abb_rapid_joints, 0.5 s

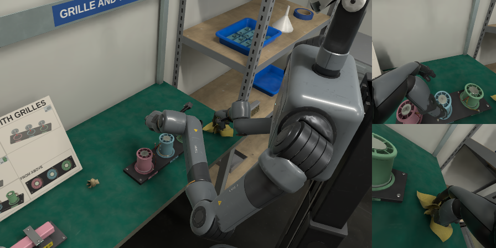R joints -40 15 -12 114 -30 -59 77, 297 -376 16, 0 0 -100, 56 -83 0, 0, tips 21 54 117, 25 65 124, 6 48 122, -14 43 56. L joints 26 19 -58 102 20 -52 61, 482 -145 162, -17 -48 -86, -94 34 -1, 83, tips 17 3 124, 28 -96 125, 6 -96 125, -13 -40 66. Torso joints 791. Camera 221 815 1042, 14 -75 -65, -96 -27 10
T_ROB_R: MoveAbsJ [-40.0,15.3,-11.9,113.8,-29.9,-58.9,77.4], vmax, fine, tool0;
T_ROB_R: g_MoveTo 0.0;
T_ROB_R: Set_thumb [20.8,53.7,116.5];
T_ROB_R: Set_index [25.2,65.2,124.5];
T_ROB_R: Set_middle [5.6,47.7,122.3];
T_ROB_R: Set_ring [-13.6,42.8,56.2];
T_ROB_L: MoveAbsJ [26.4,18.9,-58.4,101.9,19.6,-52.1,61.4], vmax, fine, tool0;
T_ROB_L: g_MoveTo 82.7;
T_ROB_L: Set_thumb [16.6,3.1,123.6];
T_ROB_L: Set_index [28.1,-96.2,125.0];
T_ROB_L: Set_middle [5.6,-96.0,124.6];
T_ROB_L: Set_ring [-13.1,-40.1,66.4];
Set_torso [790.8];

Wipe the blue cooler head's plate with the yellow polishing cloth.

T_ROB_R: MoveAbsJ [-41.7,15.9,-11.1,122.1,-27.2,-64.4,73.2], vmax, fine, tool0;
T_ROB_R: Set_thumb [20.7,68.7,108.5];
T_ROB_R: Set_index [24.2,47.4,118.3];
T_ROB_R: Set_middle [5.6,35.8,115.1];
T_ROB_R: Set_ring [-13.4,42.6,56.3];
T_ROB_L: MoveAbsJ [34.4,22.7,-59.6,95.4,46.8,-43.1,42.4], vmax, fine, tool0;
T_ROB_L: g_MoveTo 69.7;
T_ROB_L: Set_thumb [16.7,-8.6,125.1];
T_ROB_L: Set_index [28.0,-91.1,126.0];
T_ROB_L: Set_middle [5.6,-89.3,124.6];
T_ROB_L: Set_ring [-13.1,-40.1,63.4];
